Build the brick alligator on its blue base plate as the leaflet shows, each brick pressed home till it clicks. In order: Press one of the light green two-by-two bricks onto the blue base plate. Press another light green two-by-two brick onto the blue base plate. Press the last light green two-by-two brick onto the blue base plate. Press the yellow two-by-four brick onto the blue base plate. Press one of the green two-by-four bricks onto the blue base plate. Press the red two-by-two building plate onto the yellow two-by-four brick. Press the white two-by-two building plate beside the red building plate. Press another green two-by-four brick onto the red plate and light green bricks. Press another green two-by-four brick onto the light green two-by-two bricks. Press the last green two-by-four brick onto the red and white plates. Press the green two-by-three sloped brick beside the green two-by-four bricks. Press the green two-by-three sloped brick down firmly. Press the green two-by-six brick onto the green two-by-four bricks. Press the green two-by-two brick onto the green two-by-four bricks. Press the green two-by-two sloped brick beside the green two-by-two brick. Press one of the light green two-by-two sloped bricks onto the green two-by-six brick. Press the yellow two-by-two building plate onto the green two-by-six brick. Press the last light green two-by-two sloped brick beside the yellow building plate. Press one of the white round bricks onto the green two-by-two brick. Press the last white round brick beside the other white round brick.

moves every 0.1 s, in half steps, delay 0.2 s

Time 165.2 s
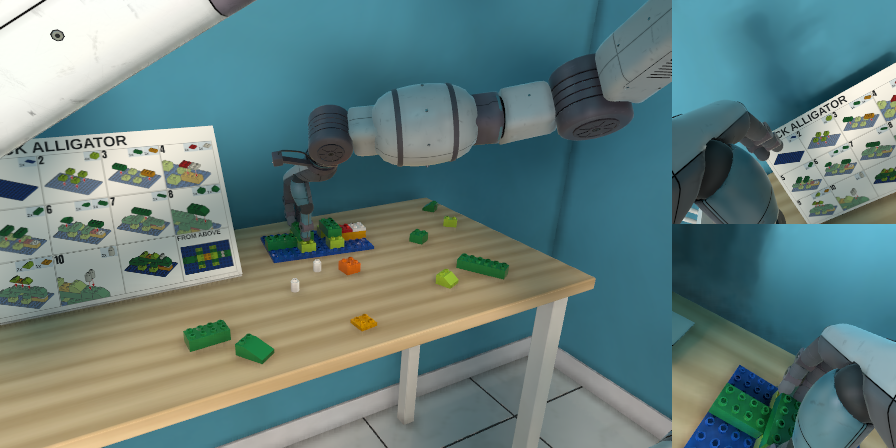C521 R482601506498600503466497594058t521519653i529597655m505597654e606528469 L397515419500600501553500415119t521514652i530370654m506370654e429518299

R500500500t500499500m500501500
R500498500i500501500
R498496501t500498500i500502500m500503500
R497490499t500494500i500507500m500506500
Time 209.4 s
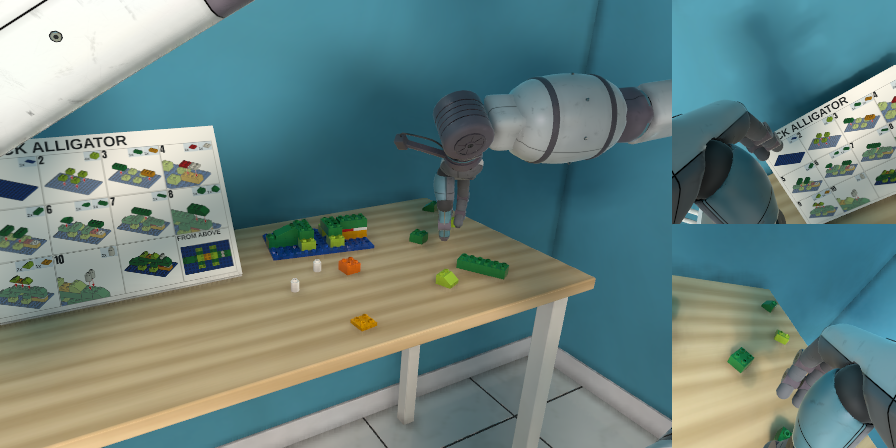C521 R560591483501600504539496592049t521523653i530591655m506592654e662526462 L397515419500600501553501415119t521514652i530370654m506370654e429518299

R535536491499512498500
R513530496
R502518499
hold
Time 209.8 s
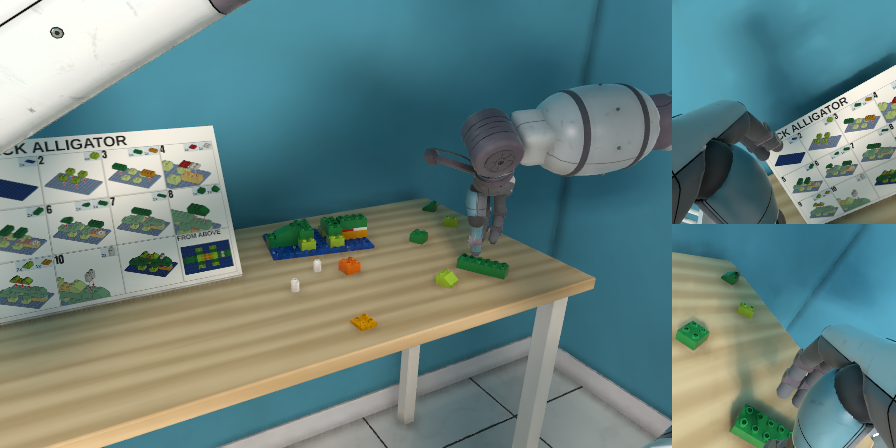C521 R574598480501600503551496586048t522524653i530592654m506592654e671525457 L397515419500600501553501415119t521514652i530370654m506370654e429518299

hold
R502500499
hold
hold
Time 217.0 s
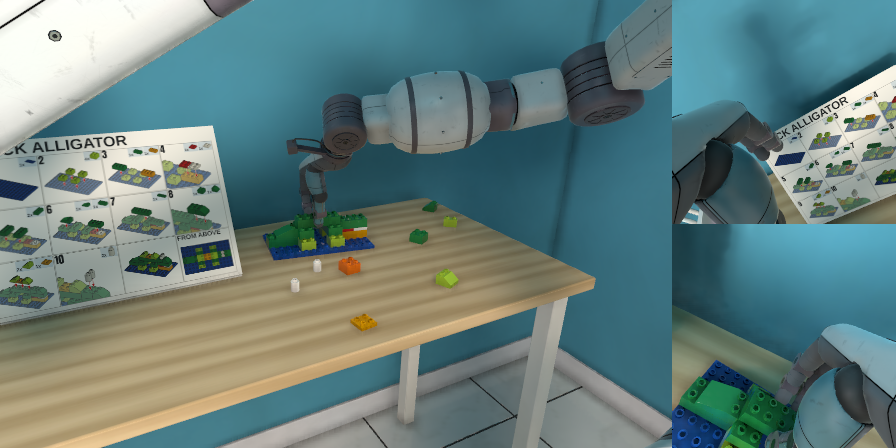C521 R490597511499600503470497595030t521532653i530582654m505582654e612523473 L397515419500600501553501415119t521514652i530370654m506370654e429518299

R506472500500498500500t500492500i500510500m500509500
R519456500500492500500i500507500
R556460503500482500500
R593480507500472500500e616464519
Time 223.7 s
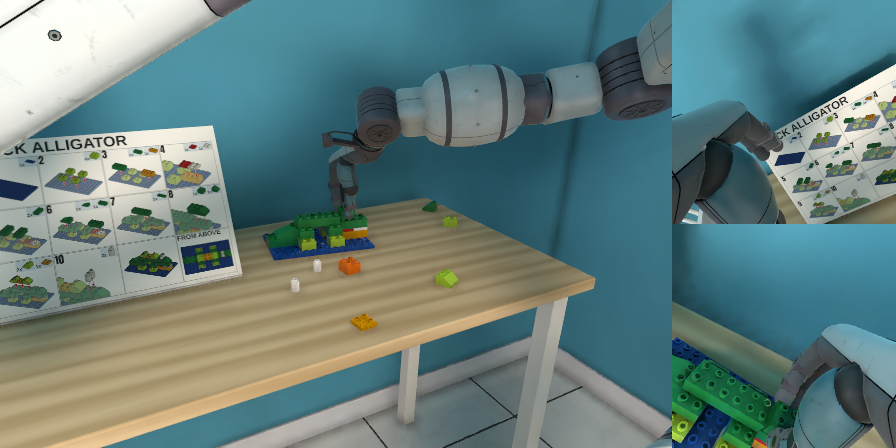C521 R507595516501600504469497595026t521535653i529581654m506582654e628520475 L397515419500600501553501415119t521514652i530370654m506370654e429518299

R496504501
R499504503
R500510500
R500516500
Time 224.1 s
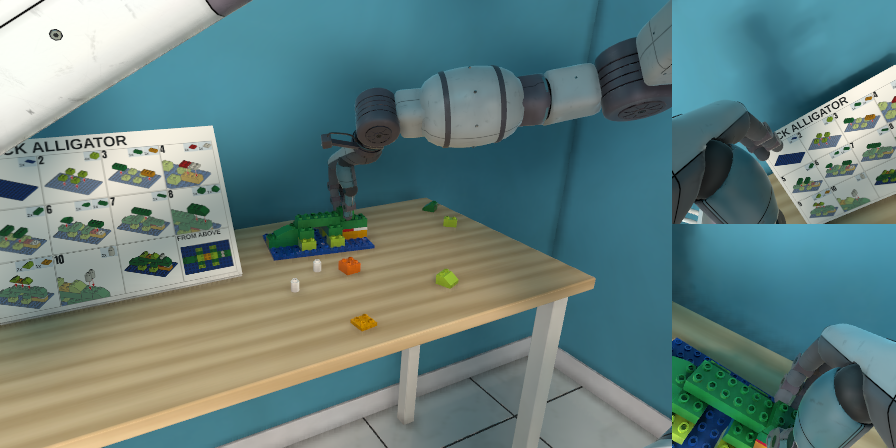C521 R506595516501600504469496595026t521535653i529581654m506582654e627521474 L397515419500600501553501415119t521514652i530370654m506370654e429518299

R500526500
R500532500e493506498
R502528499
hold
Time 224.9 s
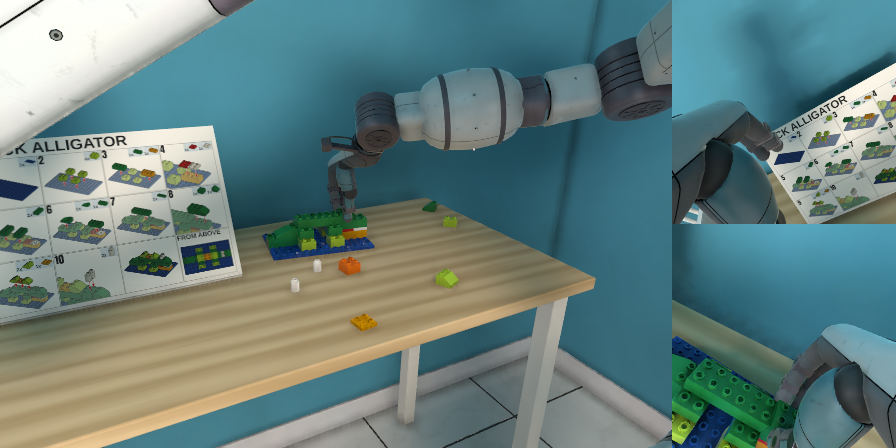C521 R506596516500600505469496595025t521535652i529581654m506581654e627521474 L397515418500600501553501415119t521514652i530370654m506370654e430518298

R500502500t500499500i500499500m500499500
R500502500i499500500m501500500
Rt500499500i500501500m500501500
R502500499
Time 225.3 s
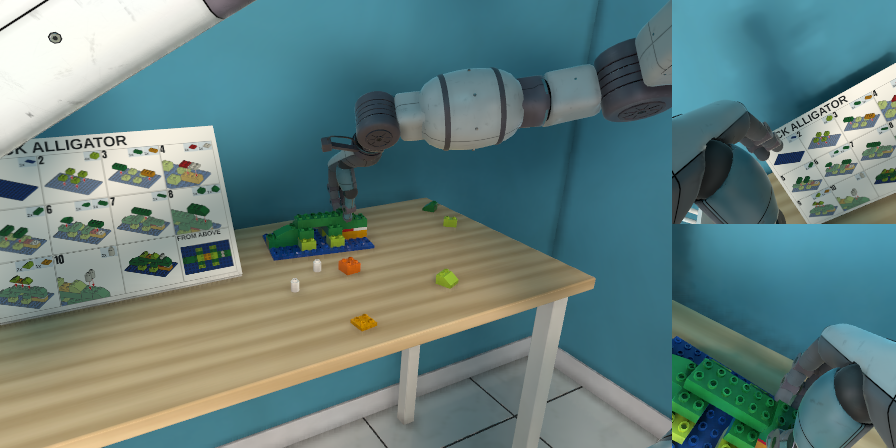C521 R506596516500600505469496595028t521534652i529582654m505582654e627521474 L397515419500600501553500415119t521514652i530370654m506370654e429518299

R500496500t500498500i500503500m500503500
R500490500t500493500i500507500m500508500
R502472506500502500500t500491500i500509500m500508500
R504458511500504500500i501506500
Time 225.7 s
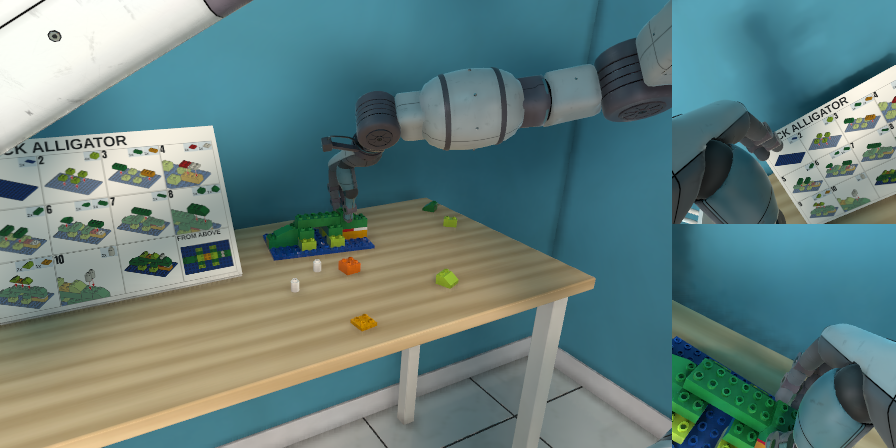C521 R506596516500600505469496595032t521532652i529584654m506584654e627521474 L397515419500600501553501415119t521514652i530370654m506370654e429518299

R503466510
Rt501499501
hold
R500502500
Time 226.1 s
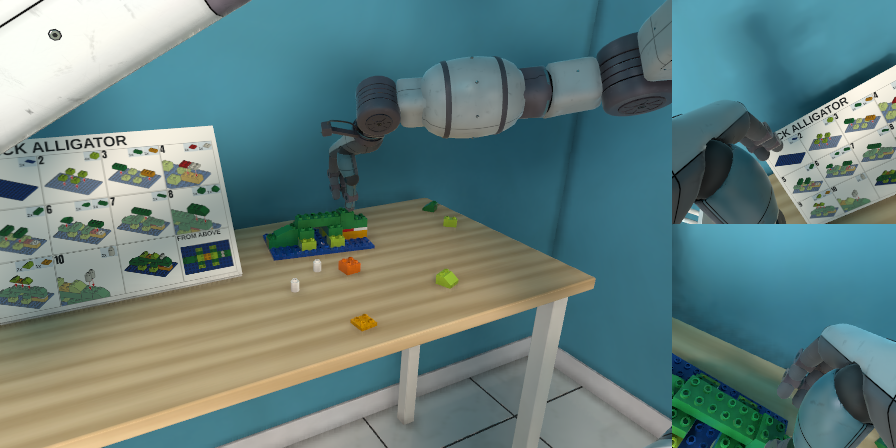C521 R506589518500600505471495596048t521524652i530592654m506592654e628519476 L397515419500600501553501415119t521514652i530370654m506370654e429518299

hold
Rt500496501i499506502m500495498
Rt500485502i497518503m501480485
Rt500473501i494525501m502465461
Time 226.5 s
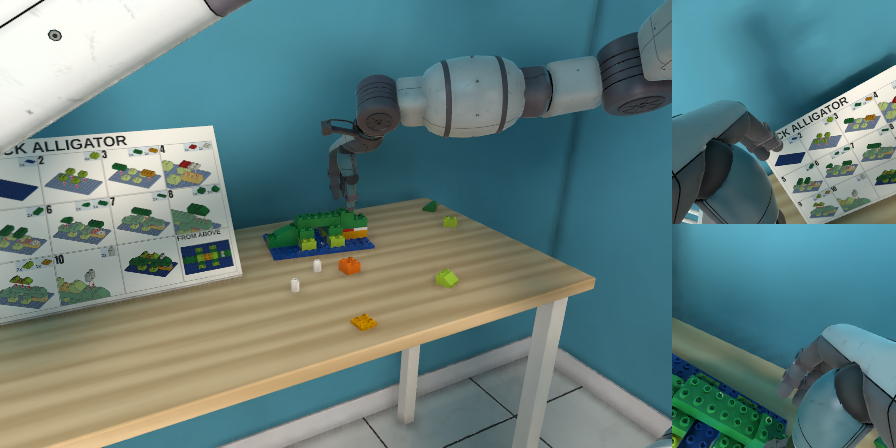C521 R507589518500600505471495596048t521524653i530592654m506592654e628519476 L397515419500600501553501415119t521514652i530370654m506370654e429518299

Rt500471498i493528497m502471451
Rt500478496i495519496m502486459
Rm501497483
Ri499503499m500499493
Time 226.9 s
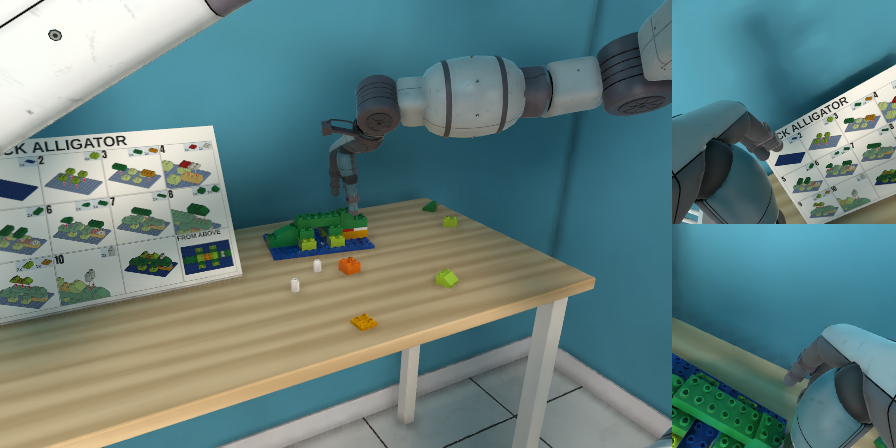C521 R507589518500600505471495596071t521497655i524619656m507557615e628519476 L397515419500600501553501415119t521514652i530370654m506370654e429518299

Rm500500496
R501498502t500507501i499499500
R502478508500502500500t500510502i500495502e501486508
R506458519500506500500t500512501i500492502e502476514
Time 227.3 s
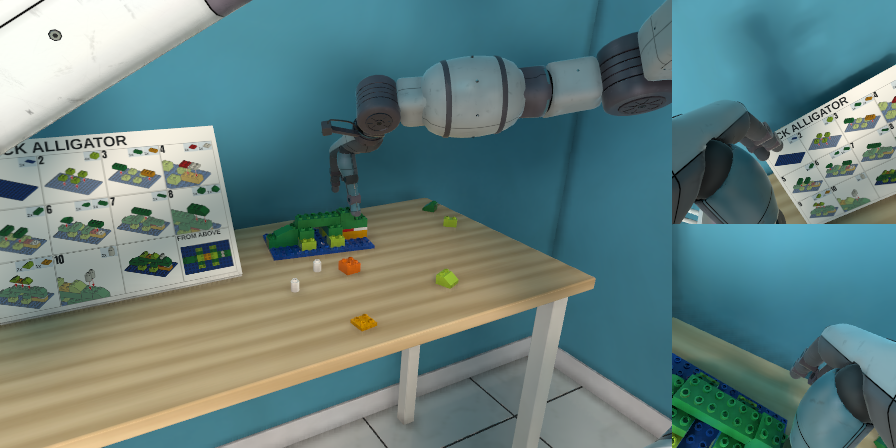C521 R507589518500600505471495596085t521486652i522629653m508554595e628519476 L397515419500600501553501415119t521514652i530370654m506370654e429518299

R518460555500516500500t500511500i500490501
R533480588498524501500t500511500i500490500
R544496608498530501500t500511500i500491500
R549500610500530500500t500511500i500491500e494486508
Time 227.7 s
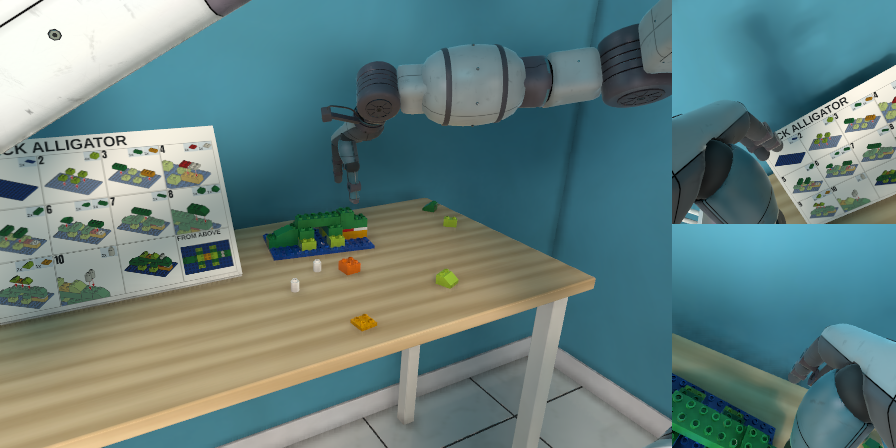C521 R508583523500600505476495597067t521500653i521620655m508554593e628515478 L397515419500600501553501415119t521514652i530370654m506370654e429518299

R559504603500530500500t500511500i500490500e498486507
R569506595503530501500t500511500i500489500e506490504
R582512583503532501500t500510500i500489500e517496501
R593518571502532499500t500507500i500489500e525498498
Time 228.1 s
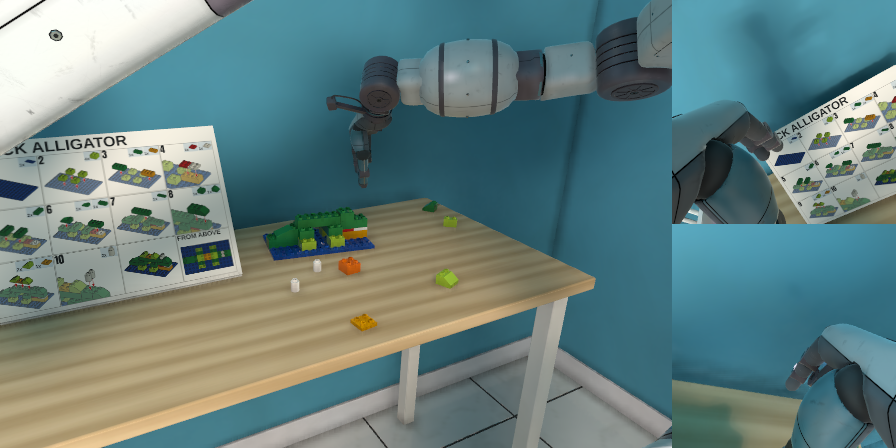C521 R518582545501600503497497600047t521513653i522607655m508554593e627513479 L397515419500600501553501415119t521514652i530370654m506370654e429518299

R603522557500530500500t500501500i500495500e537500496
R608524547500530500500t500501500i500495500e544502492
R612532535500530500500t500504499i500494499m500500499e547506491
R607538524502530499500t500499500i500499500m501500500e544508488
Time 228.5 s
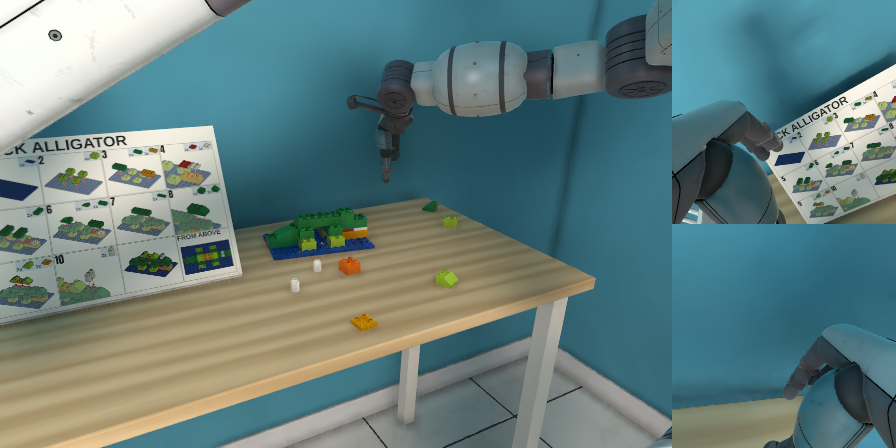C521 R536585560501600503519497598032t521523653i522595655m508554593e632512479 L397515419500600501553501415119t521514652i530370654m506370654e429518299

R594546518502528499500t500501500i500498500m500500501e534512487
R574550514502524499500t500499500i500501500m500500501e519514487
R544552505500518500500
R517544501500510500500
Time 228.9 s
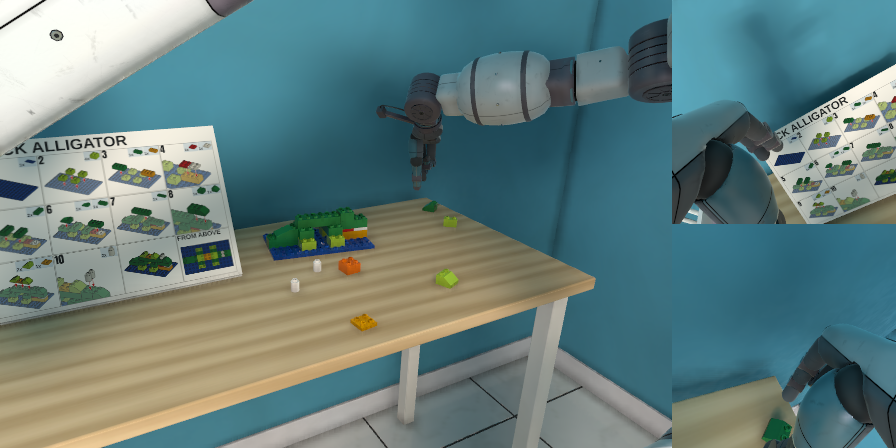C521 R558593566501600504539496592030t521523653i522592655m509554593e641513477 L397515419500600501553501415119t521514652i530370654m506370654e429518299

R503524501
R502512499
hold
hold
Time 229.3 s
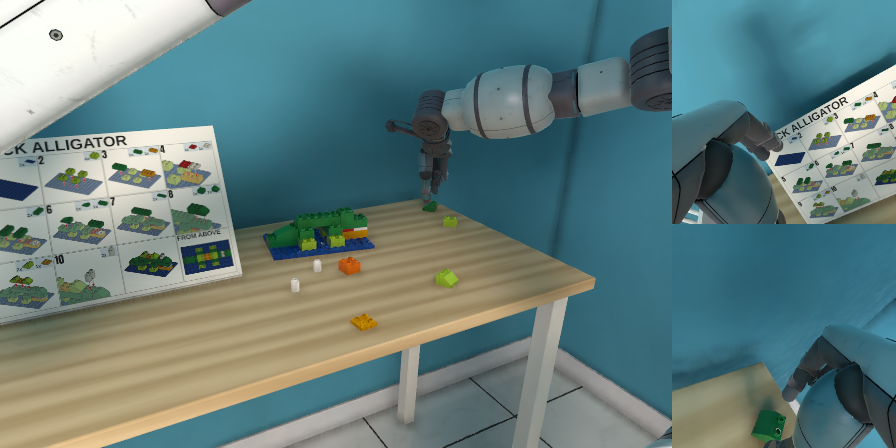C521 R564601566501600503547497588030t521524653i522592654m509554593e641517475 L397515419500600501553501415119t521514652i530370654m506370654e429518299

hold
hold
R500504506
R501510510500496500500
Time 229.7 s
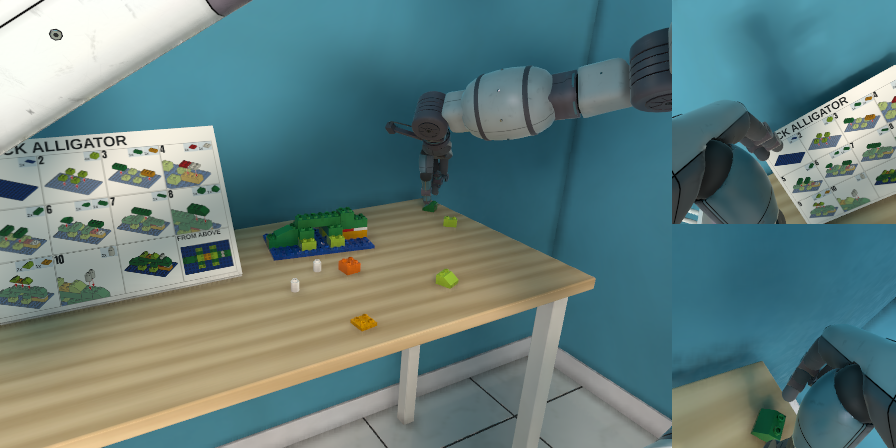C521 R564602566501600504547496588030t521524653i522592654m509554593e641517475 L397515419500600501553501415119t521514652i530370654m506370654e429518299

R502520508
R501528504
R500528500
R498520501
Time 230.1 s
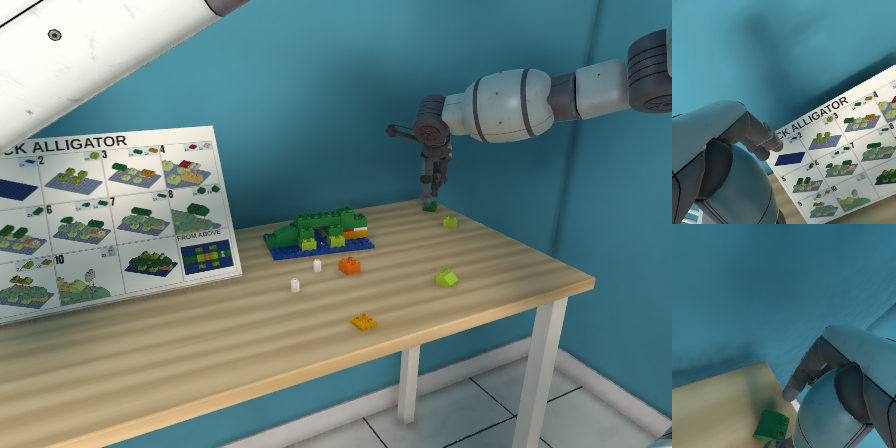C521 R565605568502600503545496589030t521523653i522592654m509554593e640517475 L397515419500600501553501415119t521514652i530370654m506370654e429518299

R500514500
R500510500
hold
hold
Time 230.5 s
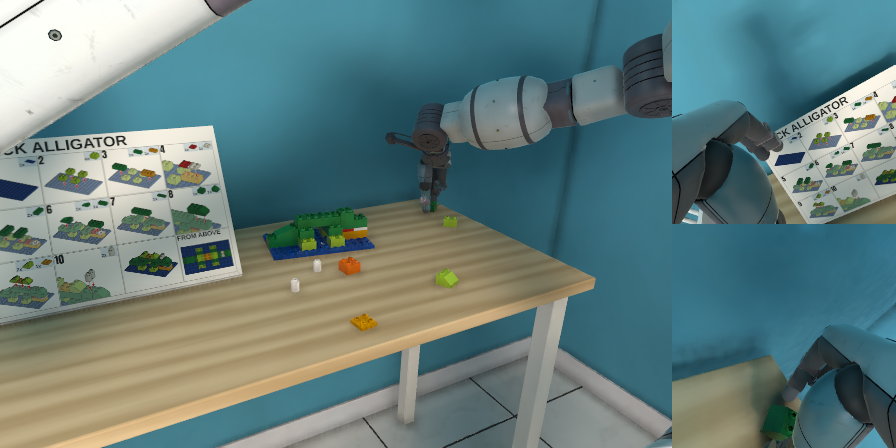C521 R565609568501600503545496589030t521523653i522592654m509554593e638519474 L397515419500600501553501415119t521514652i530370654m506370654e429518299

hold
Rt500503500i500498500
Rt500507500i500494500
Rt500510500i501491500
Rt500510500i501489500
Rt500510500i501489500
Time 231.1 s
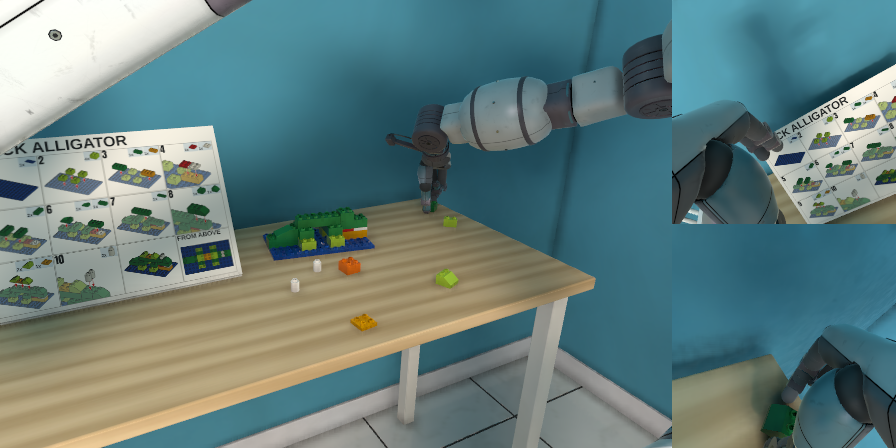C521 R565609568501600504545496589026t521526653i522590654m509554593e638520474 L397515419500600501553501415119t521514652i530370654m506370654e429518299

Rt500499500i500499500m500500499
Rt501508497i501491497m500500497
Rt502518494i503482494m500499496
Rt503524493i504479493m500500496
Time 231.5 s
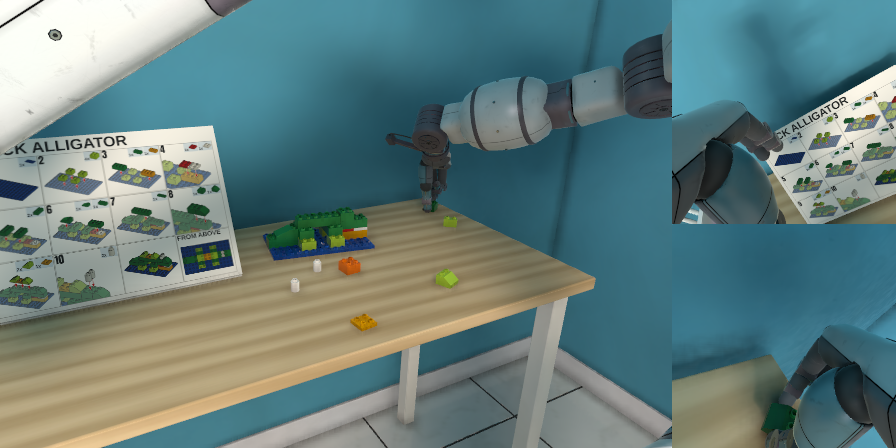C521 R565609568501600504545496589015t521533653i523582655m509554593e638519474 L397515419500600501553501415119t521514652i530370654m506370654e429518299

Rt502522493m500500496
R500496500t502524493i503477493m500500496
R500490500m500500496
R499478498500498500500t503523493m500500496
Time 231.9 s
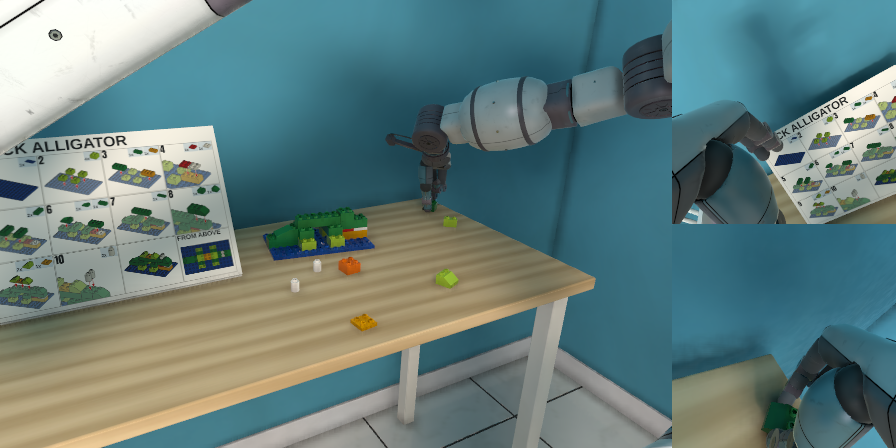C521 R565609568501600503545496589012t521535652i524581654m509554587e638520474 L397515419500600501553501415119t521514652i530370654m506370654e429518299

R501462497500490500500e524480509
R502458493500480500500m500500496e542472507
R503462484500470500500
R505474475500462500500
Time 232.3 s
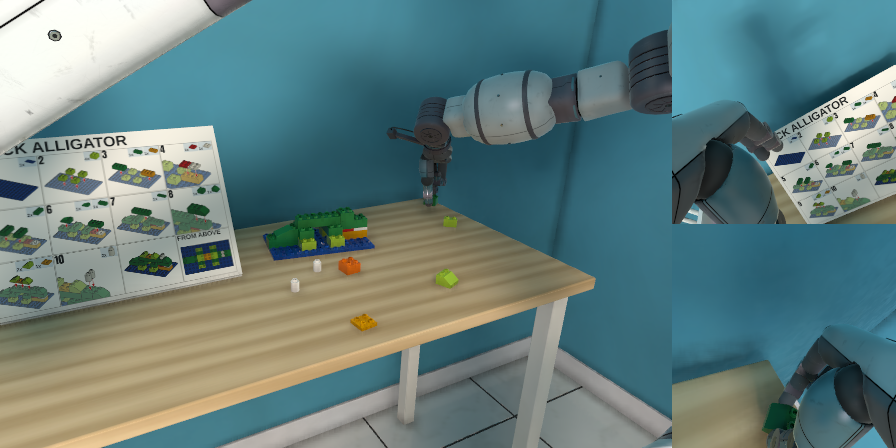C521 R565603568502600504541496591012t521535652i523580654m509554583e641518474 L397515419500600501553501415119t521514652i530370654m506370654e429518299

R505478471498458501500m500501498
R507480468498458501500
R506484467498460501500
R508488466501460502500
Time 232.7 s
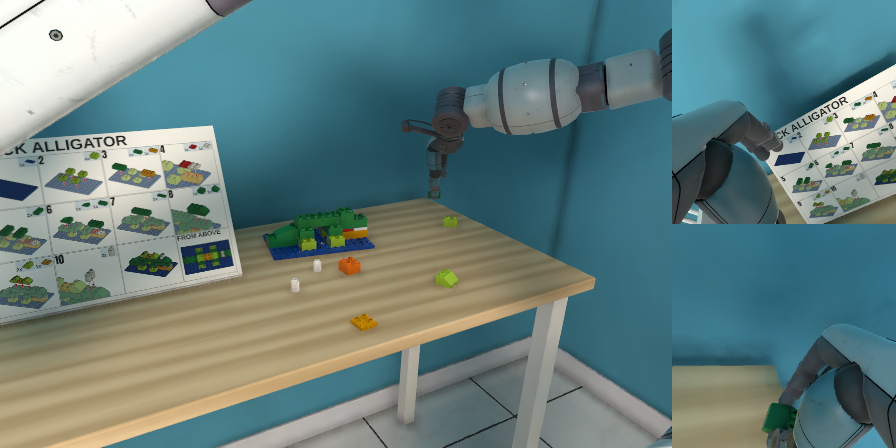C521 R565598563501600504516496599013t521535652i523580654m509555579e653513474 L397515419500600501553501415119t521514652i530370654m506370654e429518299

R505488465499458503500e556468492
R505488465499458503500
R506486467498458501500
R507492464498460501500
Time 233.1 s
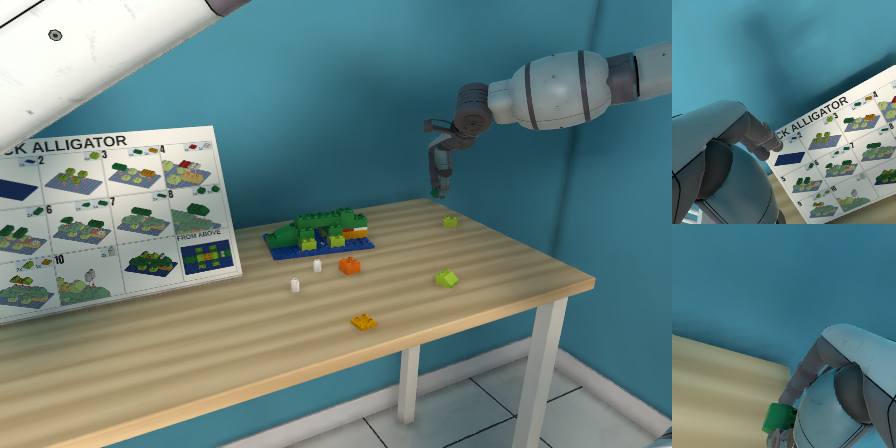C521 R567595556500600504490496599013t521535652i523580654m509555579e665508472 L397515419500600501553501415119t521514652i530370654m506370654e429518299

R505490465499460503500
R505492465499458503500
R503492463498458501500
R503490465500458500500
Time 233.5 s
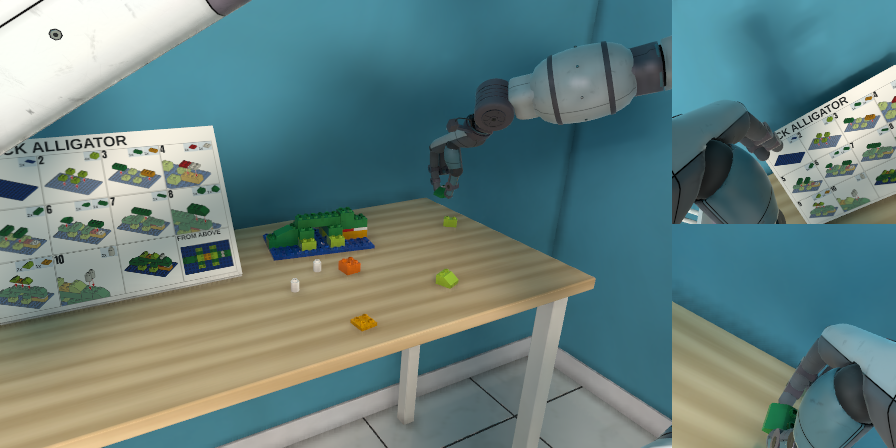C521 R568593548499600504459496591013t521535652i523580654m509555579e674502470 L397515419500600501553501415119t521514652i530370654m506370654e429518299

R501492464499460503500t505524493e525464500
R501492466499460503500
R499492465498460501500
R497492465498458501500
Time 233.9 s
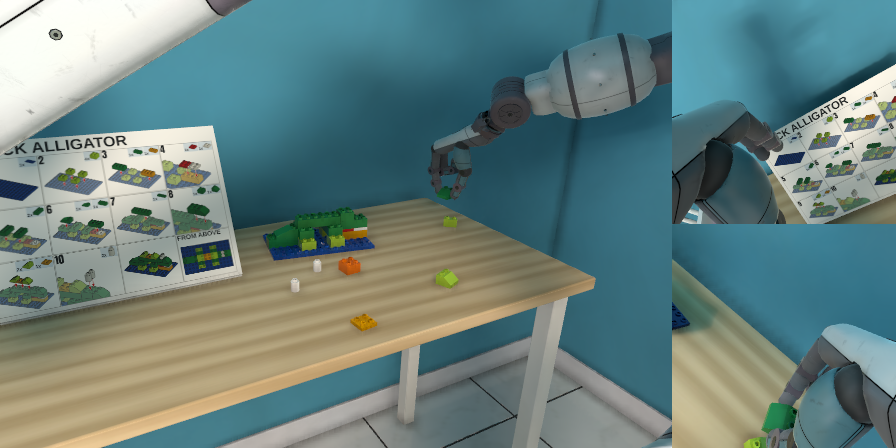C521 R568591540498600503434496575013t522535652i523580654m509555579e680496470 L397515419500600501553501415119t521514652i530370654m506370654e429518299

R497492465498458501500
R497492465500458500500
R493494465498460501500
R491494465498460501500
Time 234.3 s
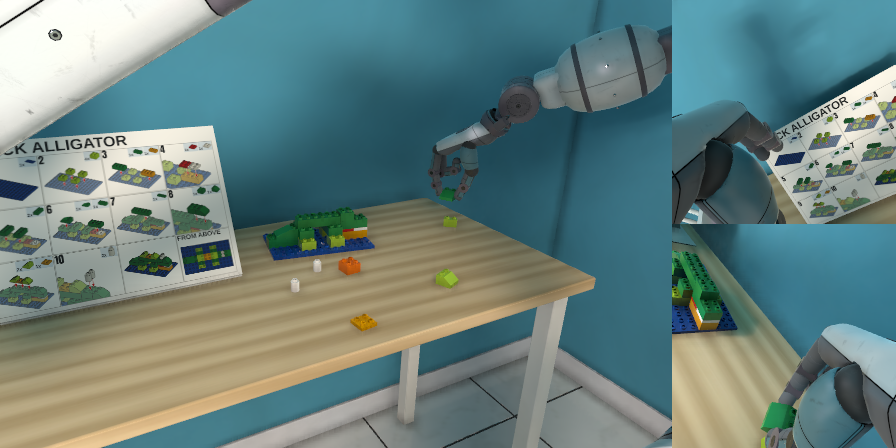C521 R568590534497600503417496556013t522535653i523581654m509555579e683489470 L397515419500600501553501415119t521514652i530370654m506370654e429518299

R489494468498458501500
R488494468498458501500
R482494470498458501500
R477494470498460501500t502523493
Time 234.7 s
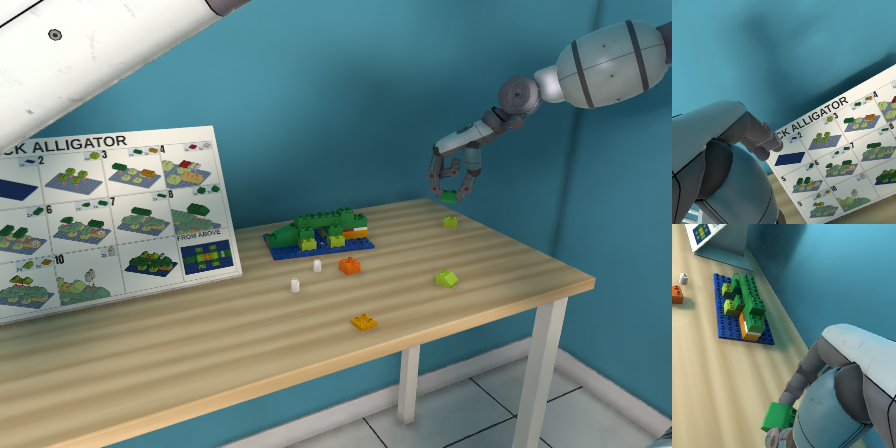C521 R566588525496600502403496526013t522535653i523581654m509555579e683487471 L397515419500600501553501415119t521514652i530370654m506370654e429518299

R474496471500460500500e475512513
R471496476499460498500
R468494481499458498500
R465496482498458501500
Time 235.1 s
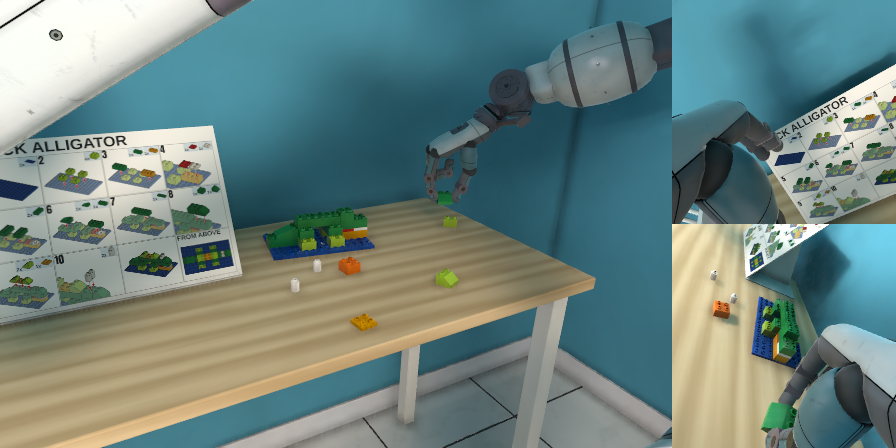C521 R561587519496600501400496497013t522535652i523581654m509555579e680489472 L397515419500600501553501415119t521514652i530370654m506370654e429518299

R466496486498460501500
R465498488499460498500
R462496493499458498500
R463498495499458498500e434512524
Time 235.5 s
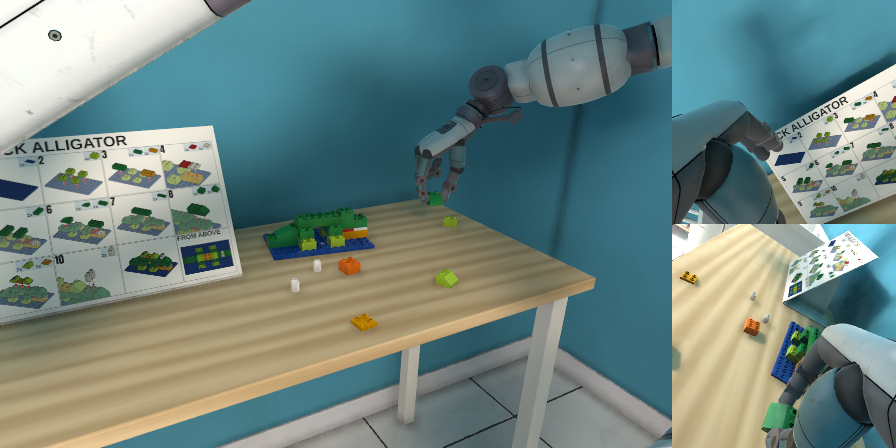C521 R555586516496600499405496468013t522535652i523581654m509555579e672493475 L397515419500600501553501415119t521514652i530370654m506370654e429518299

R461498496500460500500e432508522
R461498498500460500500e431508520
R461500498499460498500
R462502500499460498500
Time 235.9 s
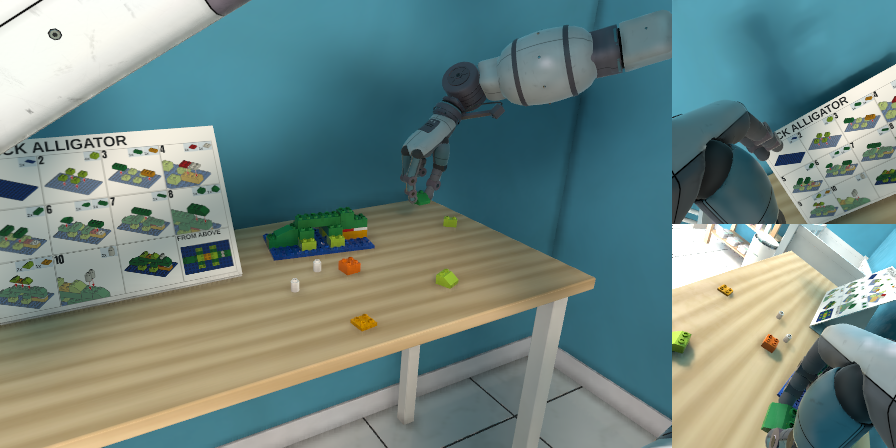C521 R547586515496600498419496442013t522535652i523581654m509555579e659496480 L397515419500600501553501415119t521514652i530370654m506370654e429518299

R461498502502460499500
R461498504502460499500
R463500504499458498500
R461500504499458498500e409496513
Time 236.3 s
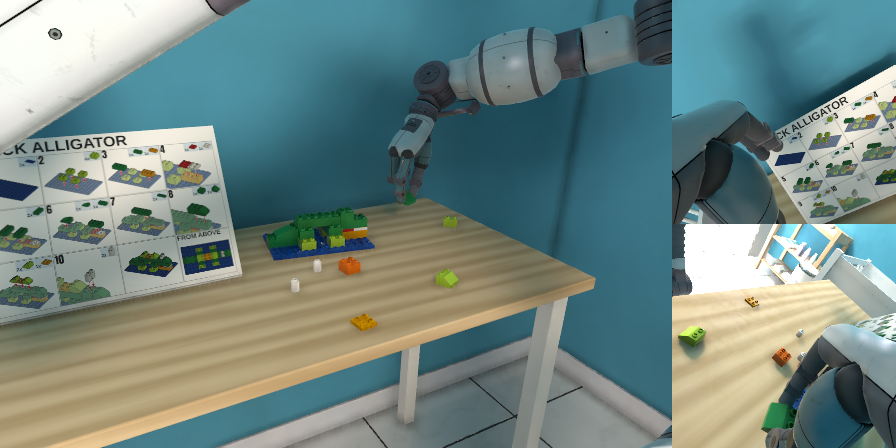C521 R539586515497600497439496421013t522535652i523581654m509555579e644499483 L397515419500600501553501415119t521514652i530370654m506370654e429518299

R461500504501460497500
R460498507501460497500
R462502506501460497500
R462502506502460499500
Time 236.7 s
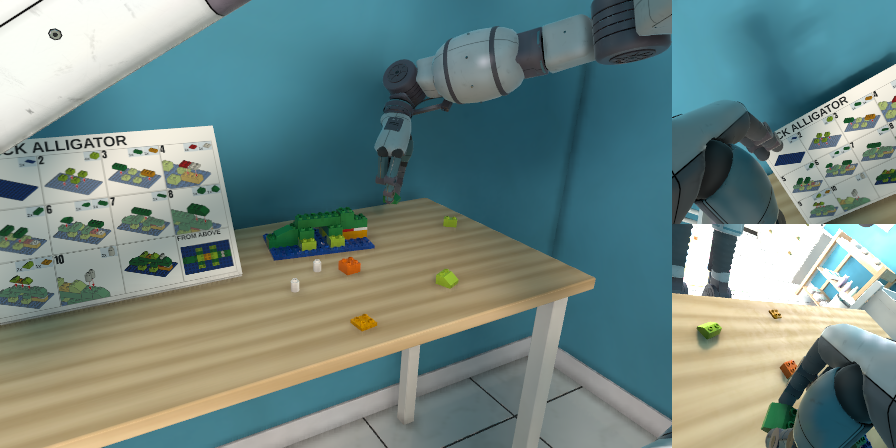C521 R532586515498600496461495408013t522535652i523581654m509555579e626499486 L397515419500600501553501415119t521514652i530370654m506370654e429518299

R462502506502460499500
R464502505501458497500
R462502506501458497500
R463504508502460499500
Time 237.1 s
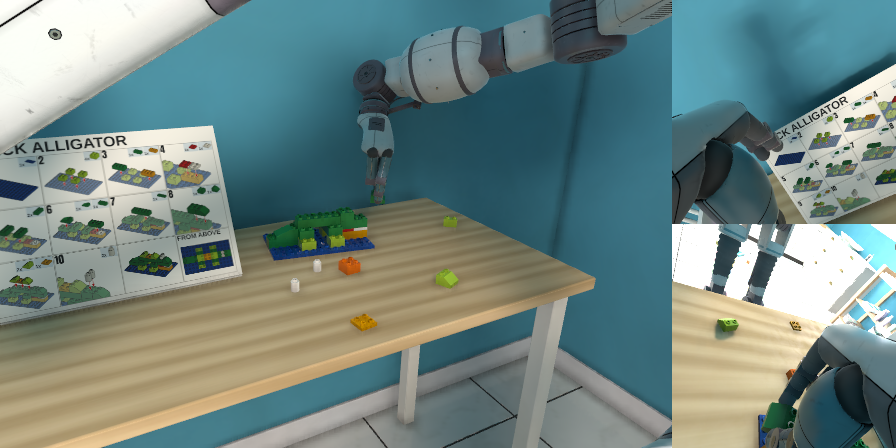C521 R525586517499600496489495401013t522535652i523581654m509555579e608499485 L397515419500600501553501415119t521514652i530370654m506370654e429518299

R463506508502460499500e401486480
R468510506503464497500
R477518506503474497500
R490522501502486499500
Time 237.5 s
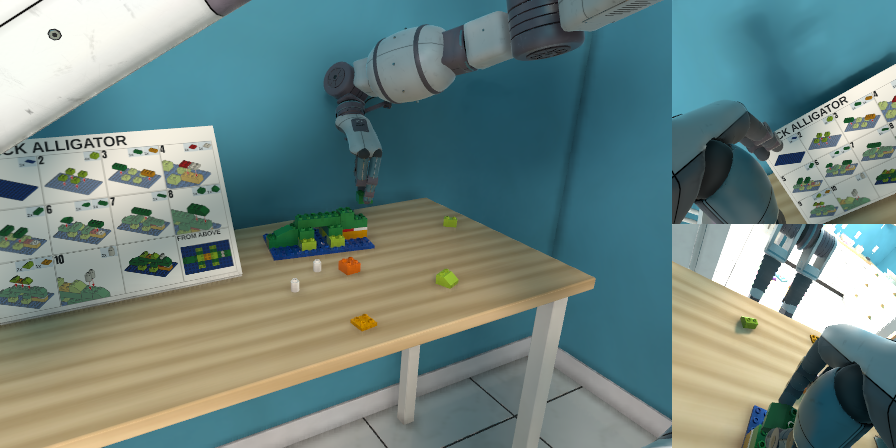C521 R516587518500600495521495402013t522535652i523581654m509555579e588497481 L397515419500600501553501415119t521514652i530370654m506370654e429518299

R496514501502494499500
hold
hold
hold
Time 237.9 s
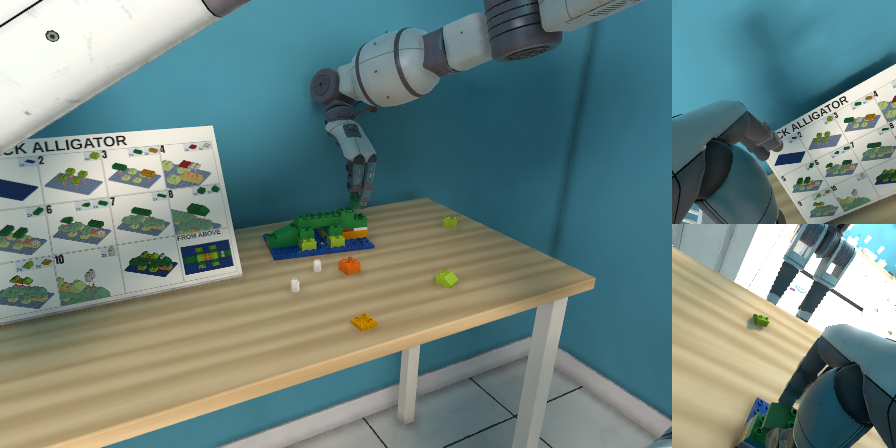C521 R514590519501600496531496405013t522535652i523581654m509555579e577498478 L397515419500600501553501415119t521514652i530370654m506370654e429518299

R500502500
R500502500
R500502500
hold
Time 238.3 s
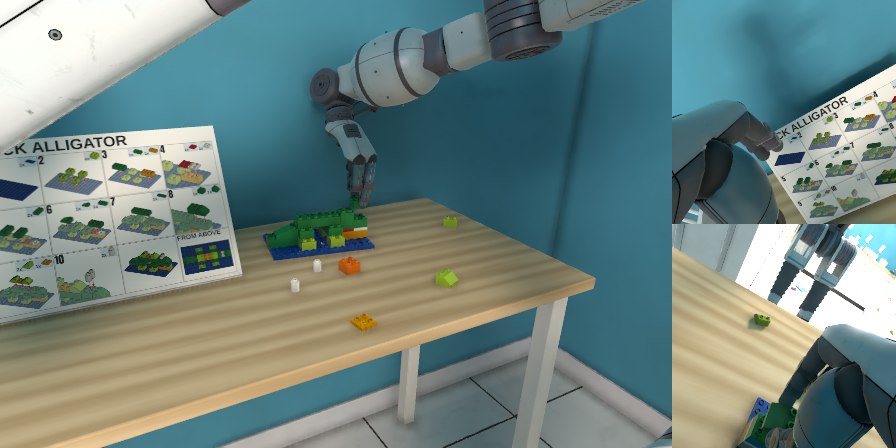C521 R514590519501600496531496405013t522535652i523581654m509555579e577497477 L397515419500600501553501415119t521514652i530370654m506370654e429518299

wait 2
R502506499498500501500
R504510501496498499500
R504516501
R502516499
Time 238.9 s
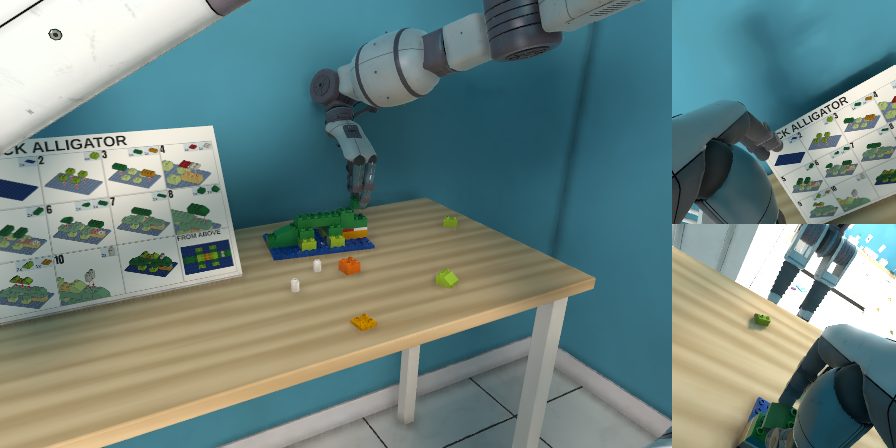C521 R514591519501600496531496405013t522535652i523581654m509555579e576498477 L397515419500600501553501415119t521514652i530370654m506370654e429518299

R502516499
R500514500
R500510500
R500508500
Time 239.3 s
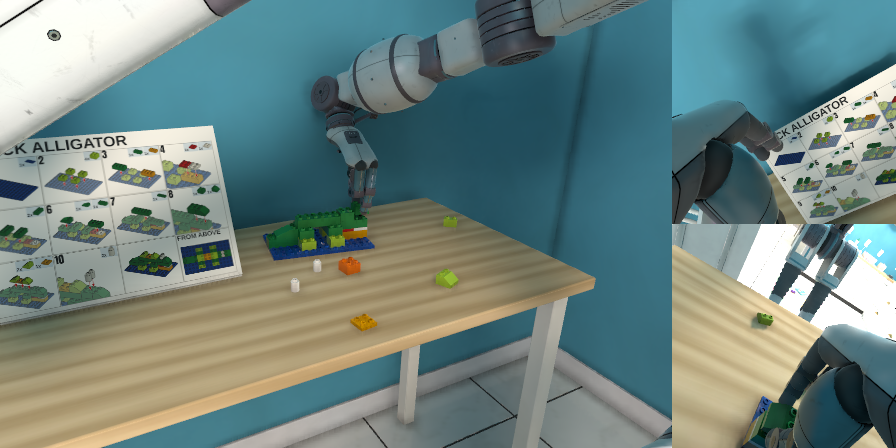C521 R515594519502600494531494405013t522535652i523581654m509555579e573500475 L397515419500600501553501415119t521514652i530370654m506370654e429518299

R499504503
R499504503
R496502501
R496502499
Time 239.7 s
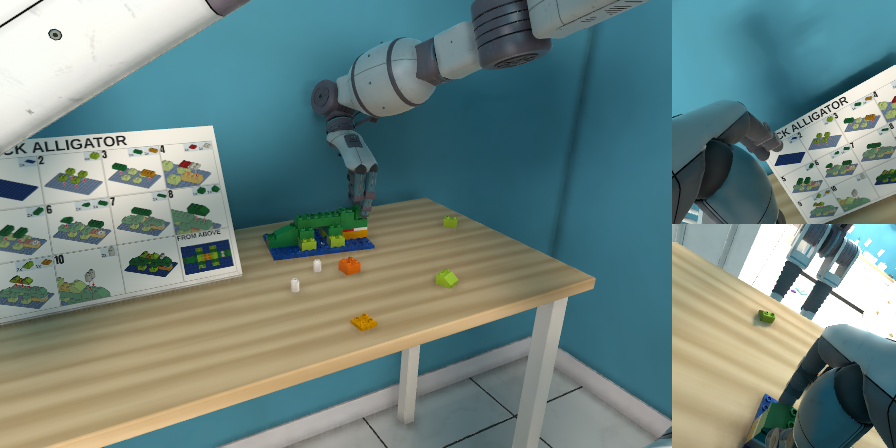C521 R515596519502600494531494405013t522535652i523581654m509555579e571500473 L397515419500600501553501415119t521514652i530370654m506370654e429518299

R497504497
R501504496
R503502497
R504502499
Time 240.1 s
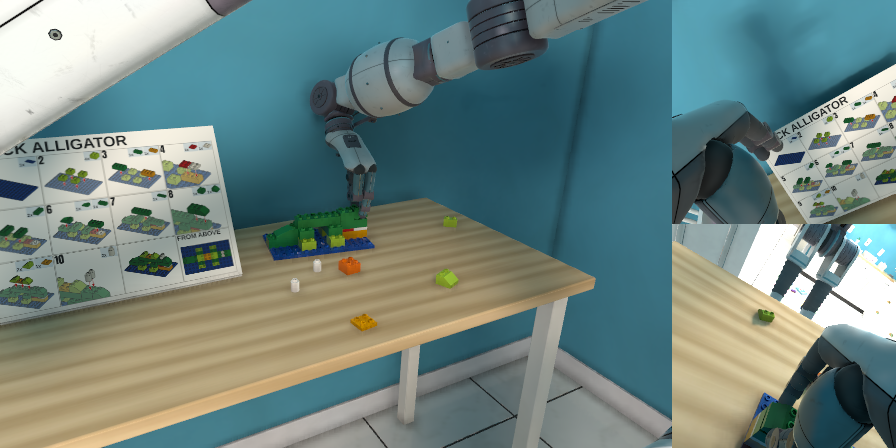C521 R514596519502600494531494405013t522535652i523581654m509555579e569501473 L397515419500600501553501415119t521514652i530370654m506370654e429518299

R503502501
R501502504
R499504503
R498506501
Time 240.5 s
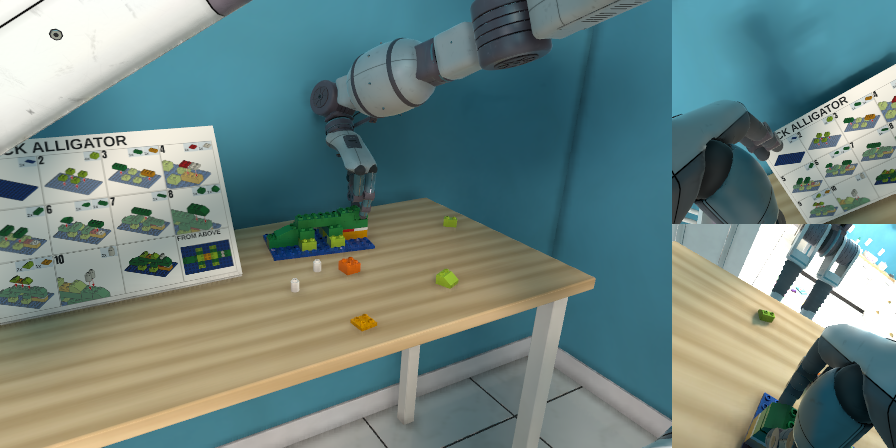C521 R515596518502600494531494405013t522535652i523581654m509555579e571501473 L397515419500600501553501415119t521514652i530370654m506370654e429518299

R500510500
R500516500
R500524500
R500530500
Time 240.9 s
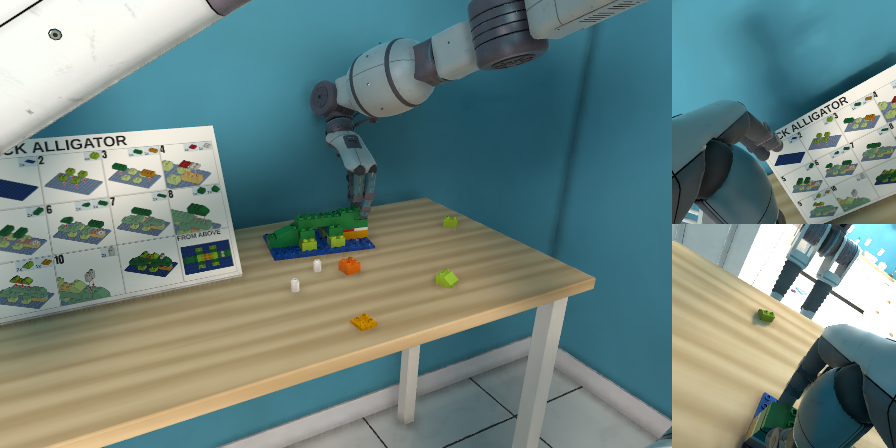C521 R515596518502600494531494405013t522535652i523581654m509555579e569501472 L397515419500600501553501415119t521514652i530370654m506370654e429518299

R500528500
hold
hold
hold
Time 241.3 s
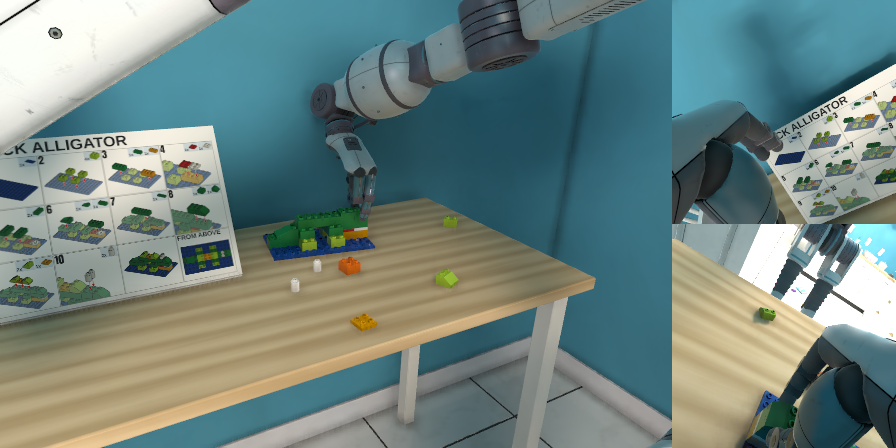C521 R515597518501600494531494405012t522536652i523581654m509555579e564501469 L397515418500600501553501415119t521514652i530370654m506370654e430518299

R500510500t501517496i503482495
R500500500t500505499i501493499
R500498500t500499500i500501500
hold
